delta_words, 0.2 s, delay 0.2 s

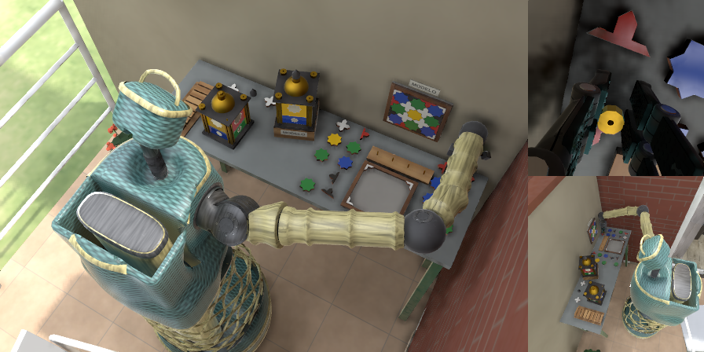R 579 1644 935, 0 100 0, -49 0 -87, 22. Base. Camera 1678, -5 87 49, 100 6 0

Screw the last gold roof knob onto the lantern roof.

R up 88 tipaway 0 close 11 B500500500
